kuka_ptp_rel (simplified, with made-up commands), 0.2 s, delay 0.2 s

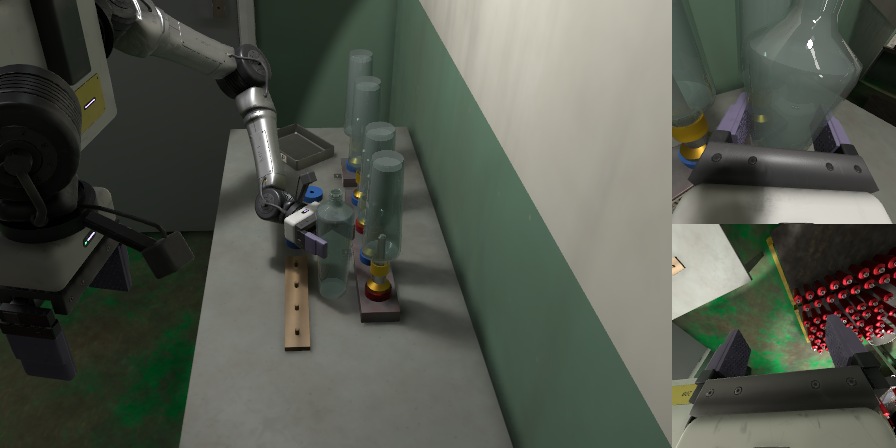R joints 5 106 9 114 111 -96 26, 363 -478 540, 0 0 -100, 0 -100 0, 94. L joints 42 49 -99 97 -87 -47 -36, 485 182 143, 83 -55 0, -55 -83 0, 73. Torso joints 417. Base. Camera 627 -823 915, -11 80 -59, 99 15 2

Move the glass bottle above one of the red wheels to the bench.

L: GRIP(87.0)
